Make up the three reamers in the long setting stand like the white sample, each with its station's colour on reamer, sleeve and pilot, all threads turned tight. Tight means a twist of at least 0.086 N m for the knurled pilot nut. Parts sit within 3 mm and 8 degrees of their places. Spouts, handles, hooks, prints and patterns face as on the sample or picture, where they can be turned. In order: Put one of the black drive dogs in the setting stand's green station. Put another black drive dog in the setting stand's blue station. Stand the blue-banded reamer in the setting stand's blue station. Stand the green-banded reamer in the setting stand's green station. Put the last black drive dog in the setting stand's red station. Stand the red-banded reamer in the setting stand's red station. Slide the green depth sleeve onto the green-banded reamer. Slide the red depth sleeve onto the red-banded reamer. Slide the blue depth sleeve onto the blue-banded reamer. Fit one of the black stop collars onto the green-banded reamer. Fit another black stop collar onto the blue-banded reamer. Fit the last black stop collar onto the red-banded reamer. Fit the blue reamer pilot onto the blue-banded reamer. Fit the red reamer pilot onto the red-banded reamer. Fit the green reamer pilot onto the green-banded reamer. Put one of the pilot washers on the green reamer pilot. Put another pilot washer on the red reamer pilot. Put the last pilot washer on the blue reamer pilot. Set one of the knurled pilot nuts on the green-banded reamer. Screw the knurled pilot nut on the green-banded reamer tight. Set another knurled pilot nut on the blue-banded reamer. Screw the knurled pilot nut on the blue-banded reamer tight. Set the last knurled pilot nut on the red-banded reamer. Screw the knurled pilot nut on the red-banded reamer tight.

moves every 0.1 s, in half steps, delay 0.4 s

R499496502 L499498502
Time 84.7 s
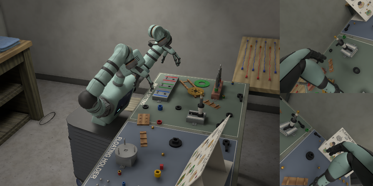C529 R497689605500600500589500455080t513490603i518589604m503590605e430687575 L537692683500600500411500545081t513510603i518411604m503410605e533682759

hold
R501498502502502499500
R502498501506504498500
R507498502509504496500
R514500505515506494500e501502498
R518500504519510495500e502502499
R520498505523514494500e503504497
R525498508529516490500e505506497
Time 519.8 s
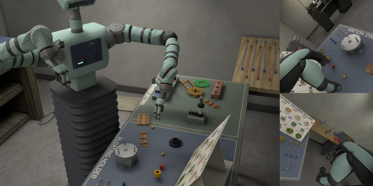C529 R423639517500600500565500424014t514521591i514558592m505536562e340623549 L517714574500600500528500596051t513494605i520432606m505429605e533649665

L505550480499466498500i500503500
L505548478499466498500t501491498i500506499m500505499
L505550480499464498500t500498500i500501500m500501500
L505550480498464501500i500499500
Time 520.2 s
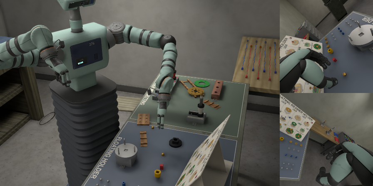C529 R423639517500600500565500424014t514521591i514558592m505536562e340623549 L518726569500600500503500600034t513484605i520439606m505438605e530653659

L505550480498466501500
L504546482499468498500
L503534487499476498500i500499500
L502522493499484498500
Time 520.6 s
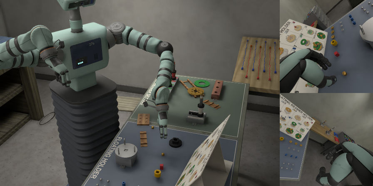C529 R423639517500600500565500424014t514521591i514558592m505536562e340623549 L519736564500600500480500598026t513480604i520442605m505441605e527659654

hold
L501500502
hold
hold
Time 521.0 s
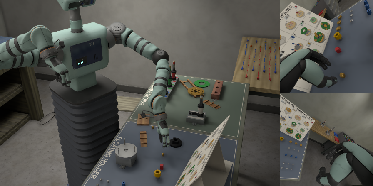C529 R423639517500600500565500424014t514521591i514558592m505536562e340623549 L520745560500600500459500591030t513482605i520440605m505440605e520669648

L499508502
L498522501e487510489
L498534501
L500538500
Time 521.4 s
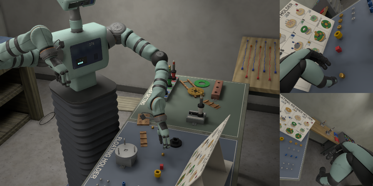C529 R423639517500600500565500424014t514521591i514558592m505536562e340623549 L520746560500600500458500591030t513482605i520439605m505440605e519670648

L499536502
L499532504
L501524504
L501514504
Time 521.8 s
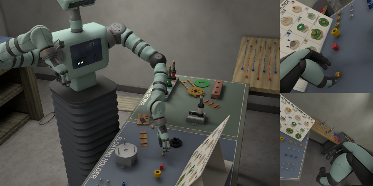C529 R423639517500600500565500424014t514521591i514558592m505536562e340623549 L519753559500600500458500591030t513482605i520439605m505440605e516674646

L501506504
hold
hold
Lt500496500i500503500m500502500
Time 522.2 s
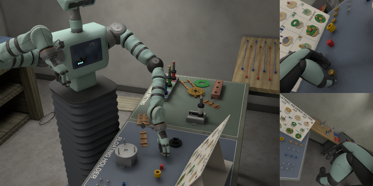C529 R423639517500600500565500424014t514521591i514558592m505536562e340623549 L519759559500600500458500591030t513482605i520439605m505440605e513677645

Lt500494500i500505500m500505500
Li500505500
Lt500495500i500505500m500505500
Lt500495500i500505500m500505500
Lt500495500i500505500m500505500
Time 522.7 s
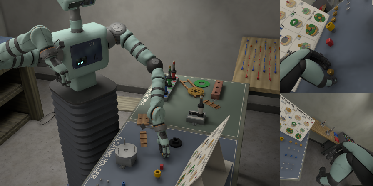C529 R423639517500600500565500424014t514521591i514558592m505536562e340623549 L519760559500600500458500591025t513479605i520442605m505441605e513678645

Lt500495500i500506500m500505500
Lt500495500i500506500m500505500
Lt500498500i500502500m500505500
Lt500500499i500500499m500505500
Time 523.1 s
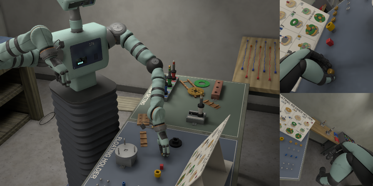C529 R423639517500600500565500424014t514521591i514558592m505536562e340623549 L519759559500600500458500591013t513473605i520448606m505448605e513678645

Lt501494498i499504499m500501499
Lt501489496i499506498m500501498
Lt501489497m500501498
hold
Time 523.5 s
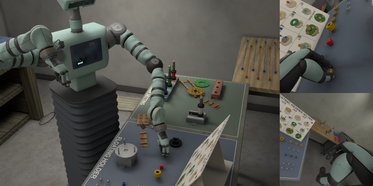C529 R423639517500600500565500424014t514521591i514558592m505536562e340623549 L519759559500600500458500591009t512472605i520450606m505452606e513678645

Lm500503499
Lt502492498
hold
L499494502
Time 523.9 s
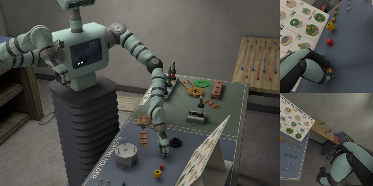C529 R423639517500600500565500424014t514521591i514558592m505536562e340623549 L519759559500600500458500591007t512470604i521451606m505451605e513678645

L499476502
L500456506500498500500
L500448516500496500500
L499446527500492500500
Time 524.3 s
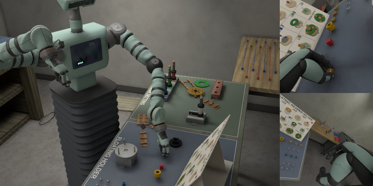C529 R423639517500600500565500424014t514521591i514558592m505536562e340623549 L519759559500600500458500591007t512470605i521451606m505451605e513678645

L499438544501486502500t502490497i498506498e543460536
L497428561501482502500t502489497i498507498m500504498e547456546
L498424571500478500500e547452552
L498422573500478500500
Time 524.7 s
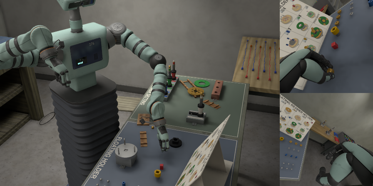C529 R423639517500600500565500424014t514521591i514558592m505536562e340623549 L519749562500600500455500589007t512470605i521451606m505451605e519672649

L496422571502478501500t502489496i499508497
L496420569502478501500
L496422569502478501500
L497426567502478501500
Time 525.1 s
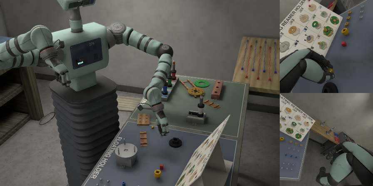C529 R423639517500600500565500424014t514521591i514558592m505536562e340624549 L519734575500600499442501582007t512470605i520451606m505451605e529662661

L499442552502482499500
L499462535502488499500
L499480519
hold
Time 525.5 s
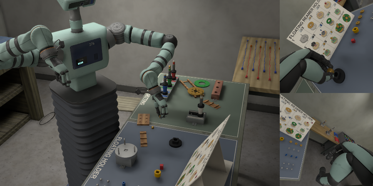C529 R423639517500600500565500424014t514521591i514558592m505536562e340624549 L518717590500600499430501571006t512470604i521451606m505452605e535652671

hold
hold
B500500501
B500501508
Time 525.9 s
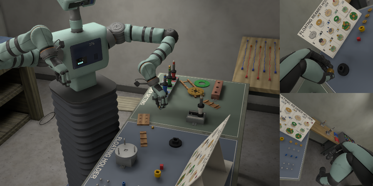C529 R423639517500600500565500424014t514521591i514558592m505536562e340624549 L518712594500600500426500567006t512470604i521451606m505452605e535648674

B499504520
B498507535
B498509548
B498511558
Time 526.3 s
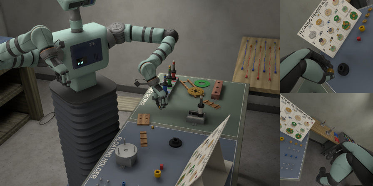C529 R424639517500600500566500425014t514521591i514558592m505536562e341624548 L518712595500600500425500567006t512470604i521451606m505452605e535648675

Lt503489496 B497513566
B497513571
B497513572
B497513570
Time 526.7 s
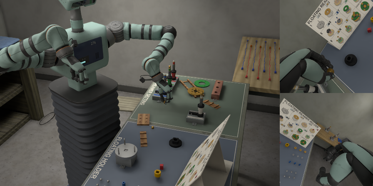C529 R445639523500600500575500434014t514521591i514558592m505536562e359623543 L528712613500600500417500556006t512470604i521451606m505452605e534648695

B497513565
B498511556
B498508545
B499506533
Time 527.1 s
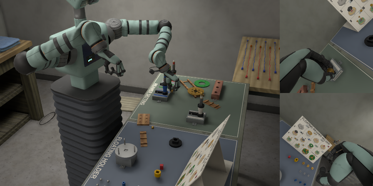C529 R477639539500600500588500452014t514521591i514558592m505536562e388623539 L538712645500600500407500537006t513470604i521451606m505452605e527648725

B499504519
hold
hold
hold
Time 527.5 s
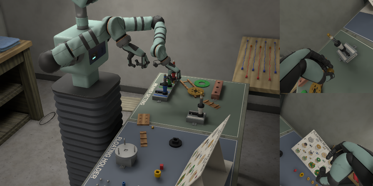C529 R496638553500600500594500465014t514521591i514558592m505536562e408623540 L541712667500600500403500523006t513470604i521451606m505452605e518648744

hold
hold
hold
L497474513500498500500
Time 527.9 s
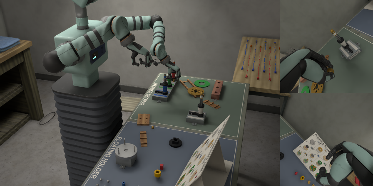C529 R497639554500600500594500466014t514521591i514558592m505536562e410623540 L541712668500600500402500522006t513470604i521451606m505452605e517648746

L492452525500492500500
L480464551500482500500
L473486579500474500500
L470496597500470500500
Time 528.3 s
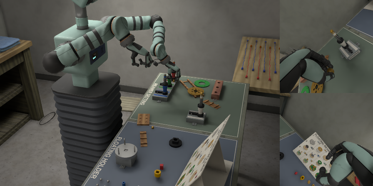C529 R497639554500600500594500466014t514521591i514558592m505536562e409624540 L541710669500600500402500521006t513470604i521451606m505452605e517647746

L469498603500468500500t503489497i497509497
L469500601501466502500
L473504592501470502500
L481524563502480499500
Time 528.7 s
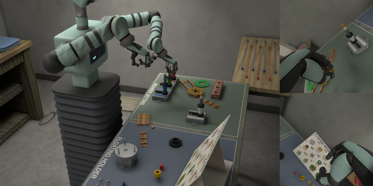C529 R497639553500600500594500466014t514521591i514558592m505536562e409624540 L536706683501600500400501504006t513470604i521451606m505452605e513642757

L488542532502488499500
L495530512
hold
hold
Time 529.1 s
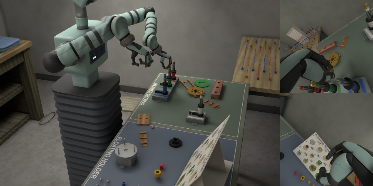C529 R497638554500600500594500466014t514521591i514558592m505536562e410624540 L531708702501600499401501484006t513470605i520451606m505452605e505640769

L497498503
hold
hold
L498502499
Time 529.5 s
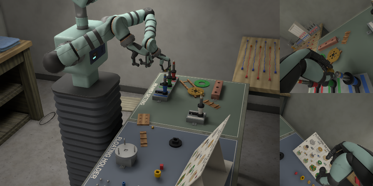C529 R497639554500600500594500466014t514521591i514558592m505536562e410624540 L531712703500600500402500481006t514470605i520451606m505452605e505642769

L498506499
L498508499
L498510499
L498510501
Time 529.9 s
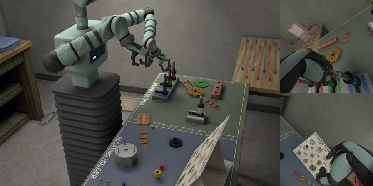C529 R497638554500600500594500466014t514521591i514558592m505536562e409624540 L530713703500600500402500481006t514470605i520451606m505452605e505642769

L496510501
hold
hold
hold
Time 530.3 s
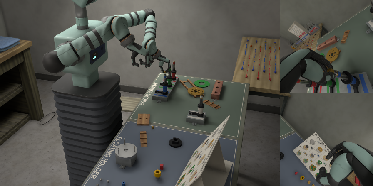C529 R497639554500600500594500466014t514521591i514558592m505536562e410624540 L530715703500600500402500481006t514470605i520451606m505452605e506644768

L498500501501546502500t501487496e477484531
L498500501501592502500t501486495
L497498505498610501500i498510496
L498498507498610501500m500503499
L499498504498596499500
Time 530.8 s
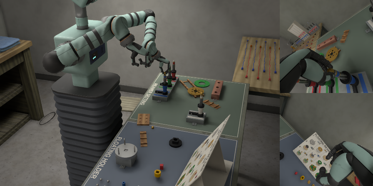C529 R497639554500600500594500466014t514521591i514558592m505536562e409624540 L530716703501600500402501481006t514470605i520451606m505452604e506645768

L500498500498582499500e490464503
L500500500500574500500
L500498500500566500500
L502498499500558500500e511488487
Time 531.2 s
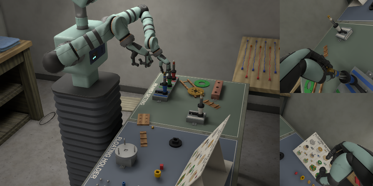C529 R497638554500600500594500466014t514521591i514558592m505536562e409624540 L530716703499600501415499553006t514470605i520451606m505453604e495638780

L502498501500554500500
L499498502498558501500
L497498503500578500500
L496498501500598500500
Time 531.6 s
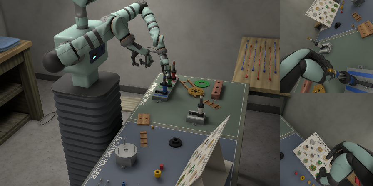C529 R497639553500600500594500466014t514521591i514558592m505536562e410624540 L530716703500600501462499592006t513470605i520451606m505452604e495631778

L498498499498610501500
L499498498498612501500
L498498499500612500500
L498498501502602499500t500489496i499508497m500503499e545514434
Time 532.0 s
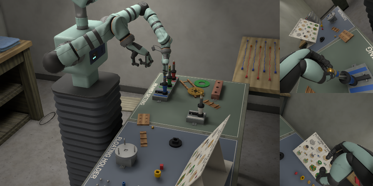C529 R497638554501600500594499466014t514521591i514558592m505536562e410624540 L530716703500600501513499599006t513470605i520451606m505452604e499638776

L498496501502528499500t500496499i499503499m500501500
L496496501502442499500t500501500i500499500m500499500
L495498505502400499500t501501500m500499500
L496498507500390500500t501502500i500498500m500498500e453474558
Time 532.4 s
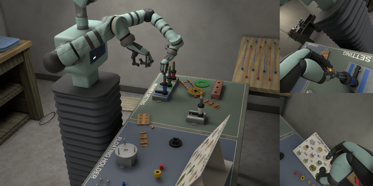C529 R497639554500600500594500466014t514521591i514558592m505536562e410624540 L530716703500600499582501558006t513470605i520451606m505452605e509644763

L498498507500388500500t501502500i500498500m500498500
L501498504501390498500t501505500i500495500m500495500
L501498498499410498500t500504500m500495500
L499496496498432499500i500498500e490462501
